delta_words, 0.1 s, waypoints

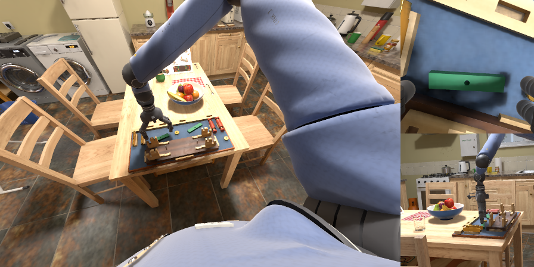R -246 592 516, 1 100 0, 87 -1 50, 120, tips 0 -72 177, 15 71 178, -15 71 178. Base. Camera 670, 0 76 65, 100 0 0

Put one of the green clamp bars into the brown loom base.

R right 0 tipaway 0 open 1t500500500i500500500m500500500 B500500500
